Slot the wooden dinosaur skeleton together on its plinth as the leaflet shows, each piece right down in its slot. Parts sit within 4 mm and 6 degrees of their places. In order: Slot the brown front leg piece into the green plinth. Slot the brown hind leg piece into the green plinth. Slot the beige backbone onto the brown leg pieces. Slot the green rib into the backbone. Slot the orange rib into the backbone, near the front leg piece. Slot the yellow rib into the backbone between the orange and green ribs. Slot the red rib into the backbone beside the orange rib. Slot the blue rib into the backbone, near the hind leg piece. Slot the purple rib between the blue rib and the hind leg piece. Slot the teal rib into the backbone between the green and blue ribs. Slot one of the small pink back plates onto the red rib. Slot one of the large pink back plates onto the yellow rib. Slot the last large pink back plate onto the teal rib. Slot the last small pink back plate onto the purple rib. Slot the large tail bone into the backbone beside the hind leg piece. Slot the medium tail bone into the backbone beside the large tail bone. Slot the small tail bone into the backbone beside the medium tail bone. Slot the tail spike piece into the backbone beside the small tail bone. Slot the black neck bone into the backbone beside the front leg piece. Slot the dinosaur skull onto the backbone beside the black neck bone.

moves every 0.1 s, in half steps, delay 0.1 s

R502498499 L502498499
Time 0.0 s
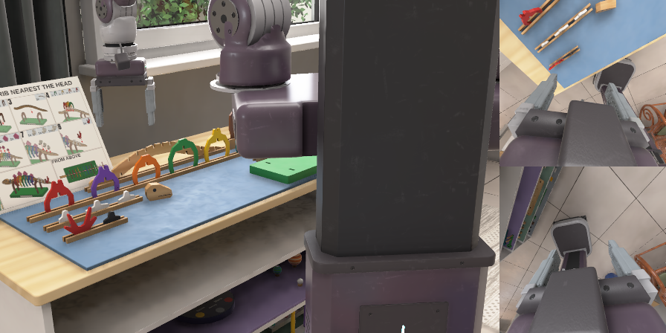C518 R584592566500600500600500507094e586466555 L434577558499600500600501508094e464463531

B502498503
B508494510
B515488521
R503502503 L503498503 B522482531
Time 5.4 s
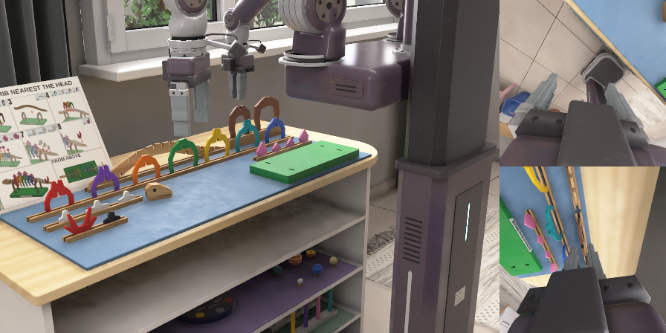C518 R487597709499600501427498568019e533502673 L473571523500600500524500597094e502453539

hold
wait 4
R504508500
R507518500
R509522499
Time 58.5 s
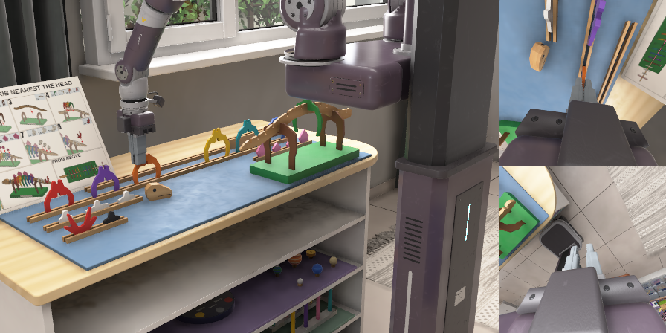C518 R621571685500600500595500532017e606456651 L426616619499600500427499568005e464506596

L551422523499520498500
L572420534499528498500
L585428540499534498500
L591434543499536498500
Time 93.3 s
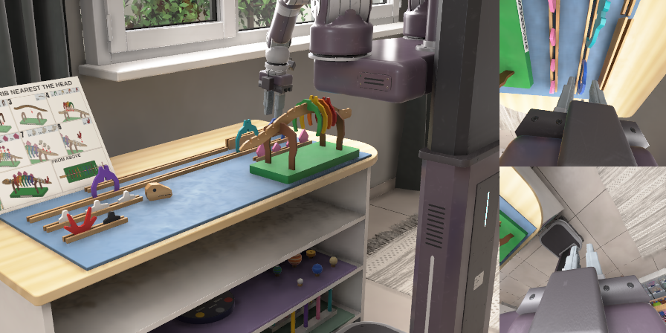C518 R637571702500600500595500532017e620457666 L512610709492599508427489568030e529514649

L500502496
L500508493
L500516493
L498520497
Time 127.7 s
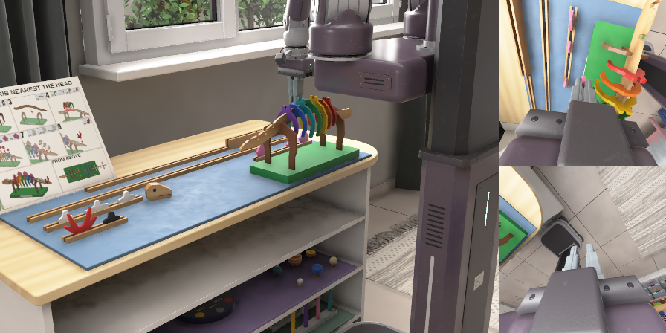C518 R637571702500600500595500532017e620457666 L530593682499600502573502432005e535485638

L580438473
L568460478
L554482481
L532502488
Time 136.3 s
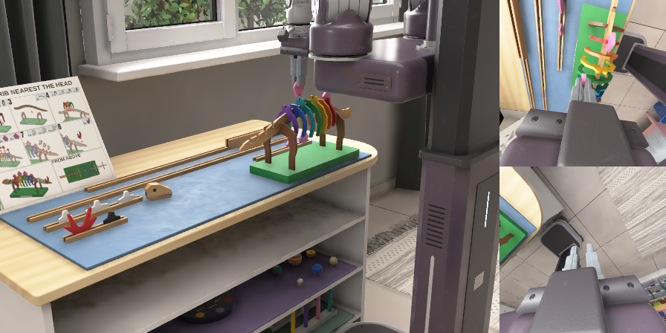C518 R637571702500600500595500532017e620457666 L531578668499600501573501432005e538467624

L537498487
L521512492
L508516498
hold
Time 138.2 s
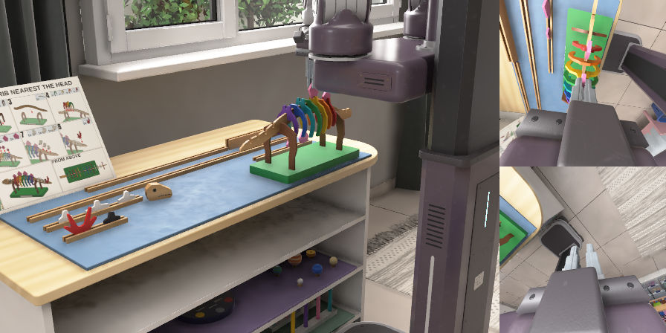C518 R637571702500600500595500532017e620457666 L540581666499600500573501431005e542468625

L501508497
L499506498
hold
hold
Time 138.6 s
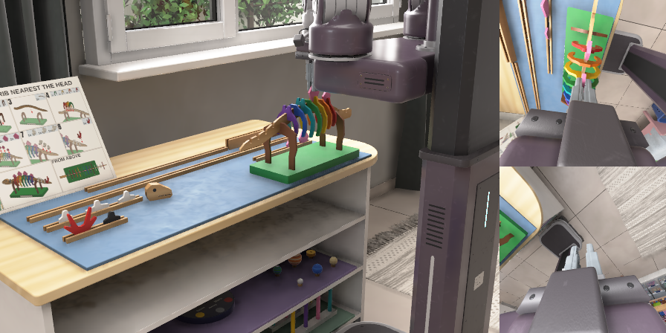C518 R637571702500600500595500532017e620457666 L540582666499600500573501431005e542469626

L499500498500500500514
L499500498500500500511
hold
hold
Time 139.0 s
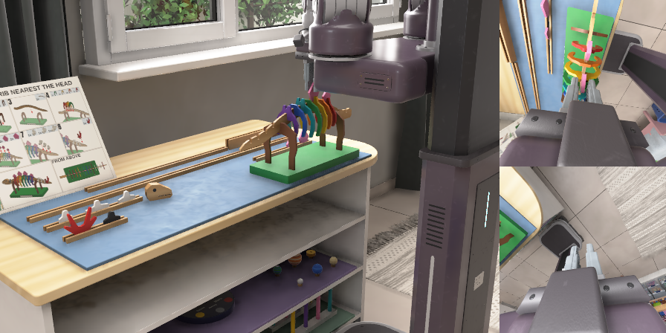C518 R637571702500600500595500532017e620457666 L540583666499600500573500431016e542469626

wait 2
L501496497
L501480497
L500460500
L499454505
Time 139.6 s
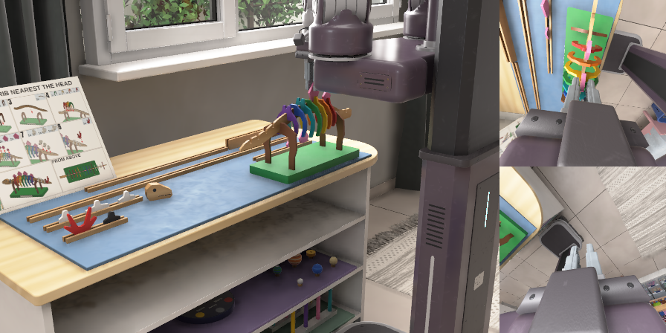C518 R637571702500600500595500532017e620457666 L540581666499600500573501431016e543468625

L498458515
L495480538501500502500
L494508560
L493534579504500502500
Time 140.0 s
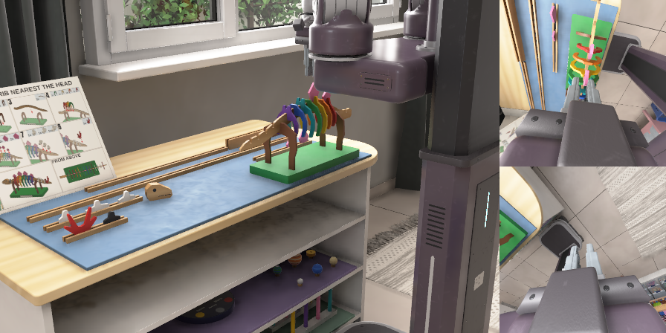C518 R637571702500600500595500532017e620457666 L539573671498600500573501431016e543465624

L491556587
L491570587504500502500
L492578584507500503500
L494586576507500503500
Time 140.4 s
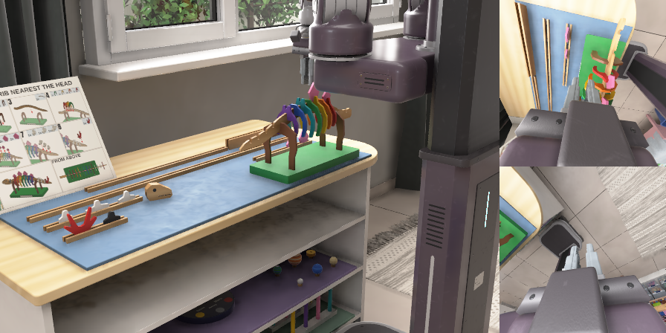C518 R637571702500600500595500532017e620457666 L538584689497600501573503432016e542480637

L494590569507500503500
L494588557
L497582542505500501500
L498570527
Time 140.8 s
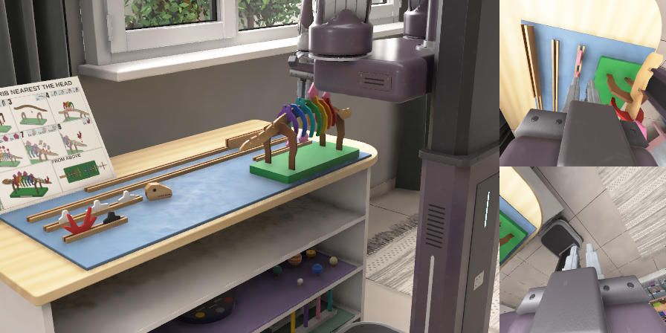C518 R637571702500600500595500532017e620457666 L536603705495600503573506432016e542504648

L500556516
L500540507
L501524502
L501510497503500501500
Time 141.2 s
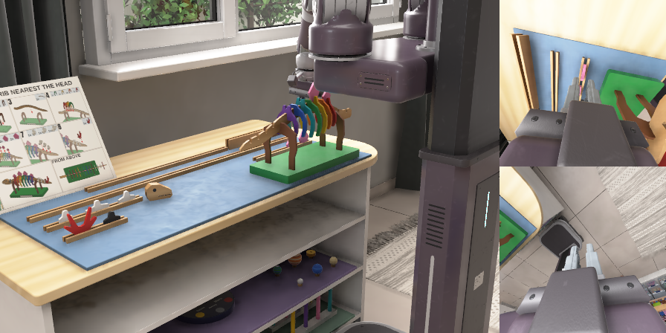C518 R637571702500600500595500532017e620457666 L536616710495600504573507432016e542519651

hold
hold
L499498498
hold
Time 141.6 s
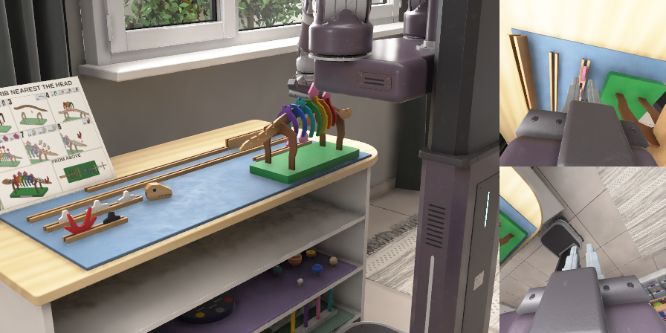C518 R637571702500600500595500532017e620457666 L536617710494600505573508432016e542519651

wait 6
L501498497500500500506
hold
hold
hold
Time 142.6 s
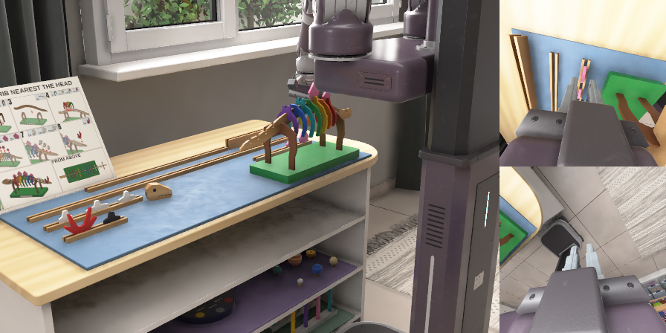C518 R637571702500600500595500532017e620457666 L536617710494600505573507432022e542520651

L501506497
L501522497502500499500
L502532499
L500532500
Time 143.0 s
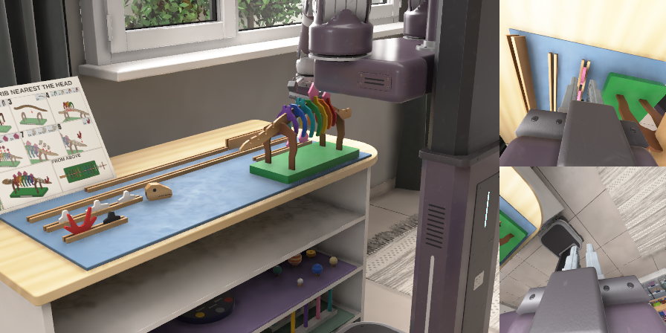C518 R637571702500600500595500532017e620457666 L536620709495600505573507432022e542522651

L501526497
L501516497
L502508499
hold
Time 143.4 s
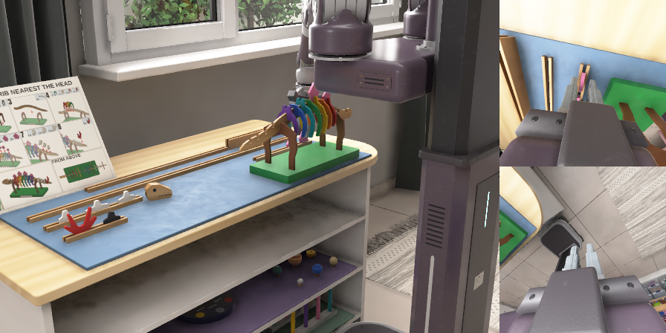C518 R637571702500600500595500532017e620457666 L536626710495600505573507432022e542528651

hold
hold
hold
L501498497502498499478
hold
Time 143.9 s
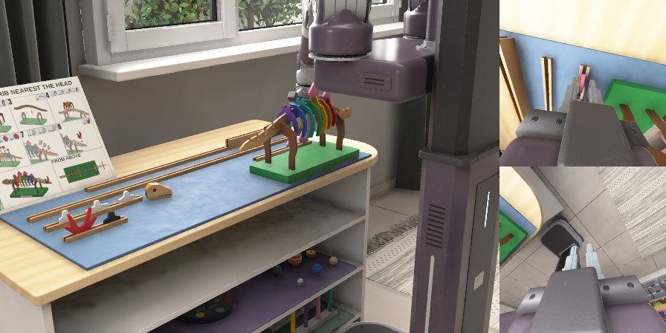C518 R637571702500600500595500532017e620457666 L537626710495600505573508432022e542529651

L498498497500500500500
hold
hold
hold
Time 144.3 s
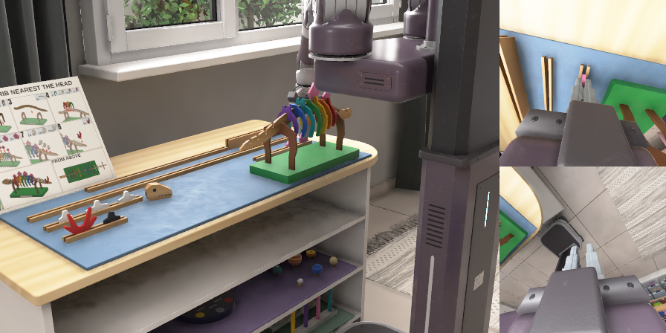C518 R637571702500600500595500532017e620457666 L536626710495600506573508432005e542528650

L501478497
L501452497
L500426488
L497408476
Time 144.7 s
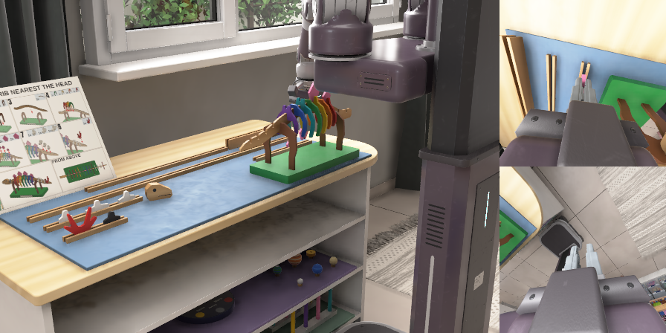C518 R637571702500600500595500532017e620457666 L536620709495600506573508432005e542523651

L494396459497500499500
L494396443
L492402428495500499500
L490408417493500497500
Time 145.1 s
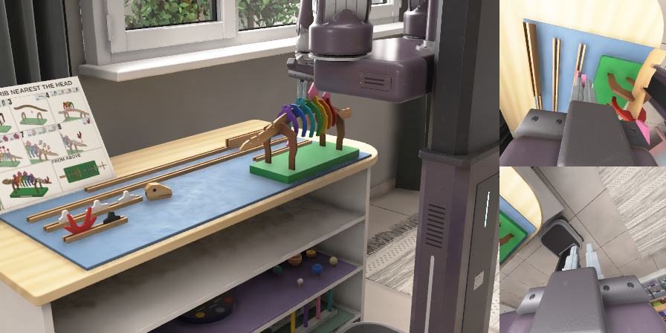C518 R637571702500600500595500532017e620457666 L535598700495600507573508432005e541498646

L490416410493500497500
L490422406493500497500
L489430399493500497500
L487440396493500497500
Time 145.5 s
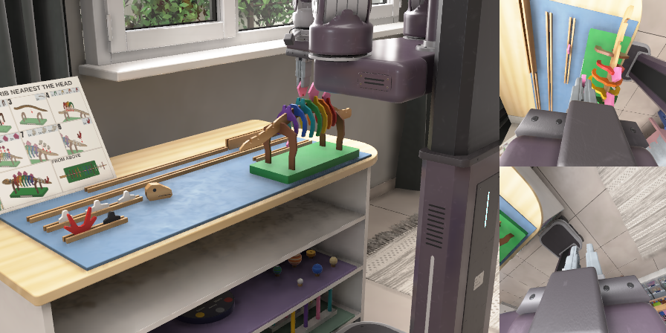C518 R637571702500600500595500532017e620457666 L533581681498600504573505432005e540475633

L488456402493500497500
L490474410
L493496430495500499500
L494514450
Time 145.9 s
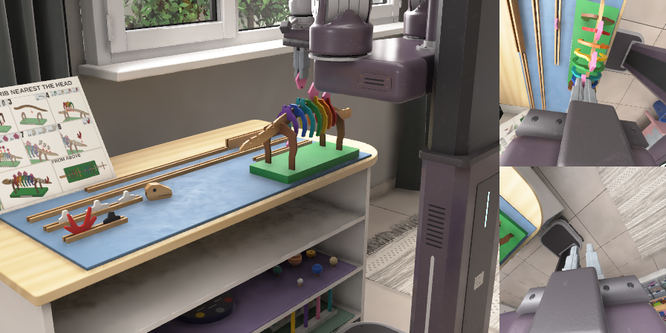C518 R637571702500600500595500532017e620457666 L531573660499600502573502432005e538462618

L495522473
L498518489
L498510497
L499502498
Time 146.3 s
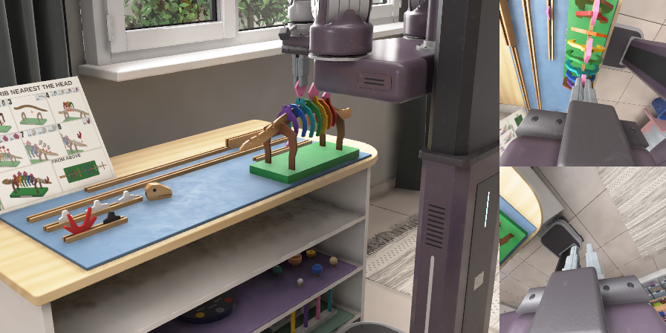C518 R637571702500600500595500532017e620457666 L530577656500600500573500432005e537463617

hold
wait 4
L499500498
L499502498502502499500
L501504497
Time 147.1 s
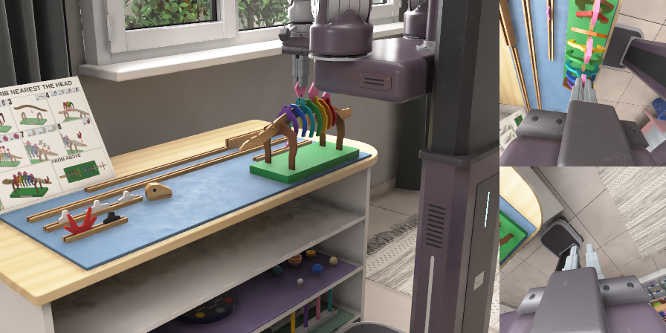C518 R637571702500600500595500532017e620457666 L530577656500600500573500432005e537463617

L501508497
L499510498
L499508498
L499508498
